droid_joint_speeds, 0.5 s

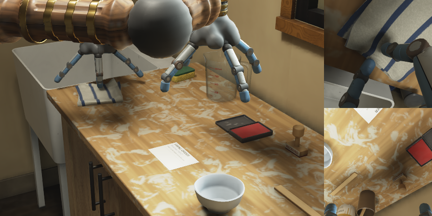R joints 55 92 -87 105 92 -92 50, 673 -297 1118, 0 0 -100, 100 1 0, 195, tips 0 -136 159, 138 0 162, 0 138 162, -138 0 162. L joints -42 86 109 113 -79 -78 -1, 592 312 923, -2 -7 -100, -31 -95 7, 21, tips 0 20 179, 146 0 157, 0 -21 179, -146 0 158. Torso joints 394. Camera -23 -1371 1635, 41 81 -42, 89 -46 -1

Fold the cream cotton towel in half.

[0.00, 0.01, 0.01, 0.00, 0.01, -0.01, 0.00, 0.00, 0.000, 0.000, 0.000, 0.000, 0.000, 0.000, 0.000, 0.000, 0.000, 0.000, 0.000, 0.000, 0.00, 0.01, 0.01, -0.01, -0.01, 0.01, 0.02, 0.89, 0.000, 0.000, 0.000, 0.000, 0.000, 0.000, 0.000, 0.000, 0.000, 0.000, 0.000, 0.000, -0.006]
